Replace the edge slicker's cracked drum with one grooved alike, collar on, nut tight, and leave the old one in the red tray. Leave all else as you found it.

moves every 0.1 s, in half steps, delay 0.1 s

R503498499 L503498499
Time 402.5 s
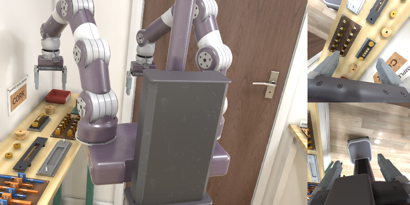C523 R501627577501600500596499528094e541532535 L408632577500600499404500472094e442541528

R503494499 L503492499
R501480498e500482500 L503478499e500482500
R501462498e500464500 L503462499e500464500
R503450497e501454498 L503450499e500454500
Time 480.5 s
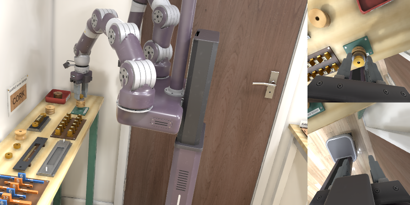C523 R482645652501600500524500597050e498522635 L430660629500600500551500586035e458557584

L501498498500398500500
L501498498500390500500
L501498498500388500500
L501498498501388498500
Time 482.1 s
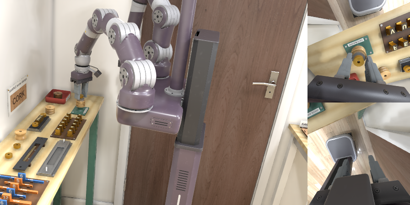C523 R482645652501600500524500597050e498522635 L430660629500600499460499408035e458558584

L501498498500388500500
L501498498500388500500
L501498498502388501500
L501498498502388501500
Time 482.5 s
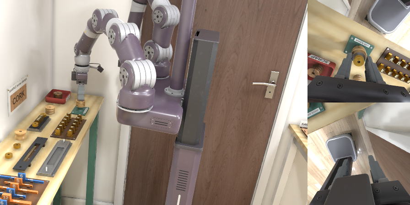C523 R482645652501600500524500597050e498522635 L430660629500600499541499409035e458558584

L503498497500390500500
L503498497501390498500
L501498498503388499500
L501498498502388501500
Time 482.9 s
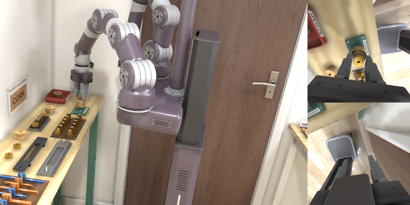C523 R482645652501600500524500597050e498522635 L430660629501600500595499468035e458557584

L501498498500394500500
L503496499500434500500
hold
L501498496500498500500
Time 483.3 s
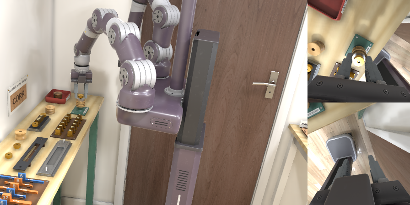C523 R482645652501600500524500597050e498522635 L430660629500600500596499529035e458557584

hold
hold
hold
L503498499500500500465
hold
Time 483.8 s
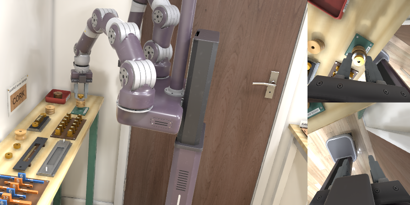C523 R482645652501600500524500597050e498522635 L430660629501600500596499529035e458557584

L501498498
hold
L501498498500524500500
L501498498500568500500
